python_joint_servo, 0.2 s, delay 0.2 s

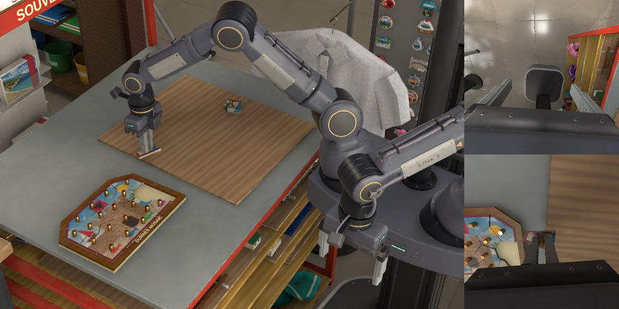R joints 44 32 -27 78 6 55 12, 284 -654 83, 0 0 -100, -98 -18 0, 11. L joints -30 28 -4 93 -17 70 34, 441 66 236, 0 0 -100, 0 -100 0, 110. Torso joints 529. Base. Camera 1308 476 1281, -60 -49 -63, -62 78 -1
right.servo_j([0.771, 0.552, -0.465, 1.362, 0.113, 0.954, 0.203])
right.gripper.move(0.011)
left.servo_j([-0.521, 0.484, -0.063, 1.617, -0.302, 1.218, 0.593])
left.gripper.move(0.110)
torso.move(0.529)
base.move(0.000, 0.000, 0.000)

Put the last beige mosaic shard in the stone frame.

right.servo_j([0.762, 0.523, -0.406, 1.415, 0.046, 0.925, -0.018])
right.gripper.move(0.000)
